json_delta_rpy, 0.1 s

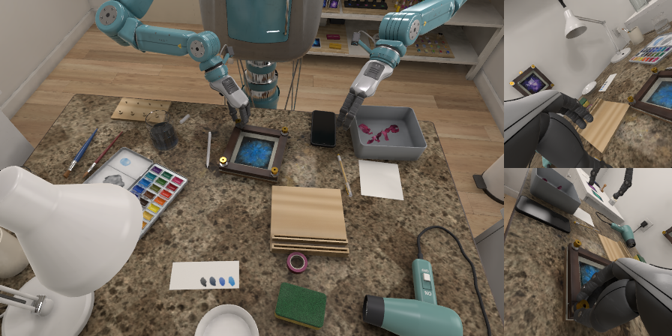R 432 -26 49, 0 0 -100, 65 76 0, 9, tips 15 36 125, 24 60 126, 6 60 125. L 501 263 158, 20 -16 -97, -89 37 -25, 66, tips 16 -4 125, 24 -85 126, 6 -85 125. Base. Camera 1072 98 672, -60 -8 -80, -12 99 0

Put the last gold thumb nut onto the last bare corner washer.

{"right": {"position": {"x": -0.6, "y": 0.5, "z": -0.3}, "rotation": {"roll": 0.0, "pitch": 0.0, "yaw": -10.0}, "grip": 0.00}, "left": {"position": {"x": 10.6, "y": -19.3, "z": -8.1}, "rotation": {"roll": 0.2, "pitch": 1.6, "yaw": 8.4}, "grip": 0.51, "thumb": {"thumb_x": 0.0, "thumb_y": -3.6, "thumb_z": 0.3}, "index": {"index_x": 0.0, "index_y": 3.6, "index_z": 0.0}, "middle": {"middle_x": 0.0, "middle_y": 3.9, "middle_z": 0.0}}}
